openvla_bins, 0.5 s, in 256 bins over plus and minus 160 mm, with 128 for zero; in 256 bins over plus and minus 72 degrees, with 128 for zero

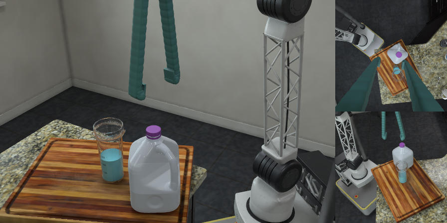R -34 -78 1046, 1 87 50, -68 37 -63, 110. Camera 849, -1 -87 -49

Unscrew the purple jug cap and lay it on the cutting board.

127 158 115 128 182 158 101
